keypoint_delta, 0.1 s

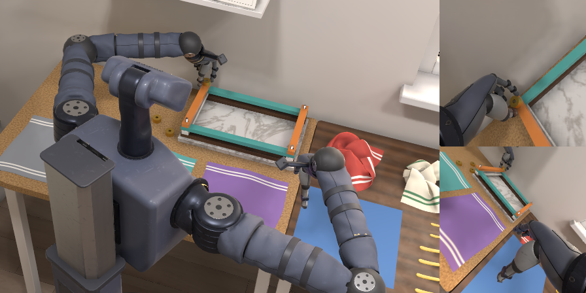R 309 1213 1143, 0 100 0, -4 0 100, 96, tips 15 -12 123, 21 106 124, 4 106 125, -13 107 122, -28 104 102. L 58 1277 1649, 0 100 0, -45 0 -89, 12, tips 4 -28 125, 26 -65 126, 7 -44 70, -10 -40 63, -21 -40 57. Base. Camera 2144, 5 69 72, 100 -8 0

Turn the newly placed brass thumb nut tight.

R500500500 L499500501499500496503500504t512502499i489499499m500500500l500500500 B500500500
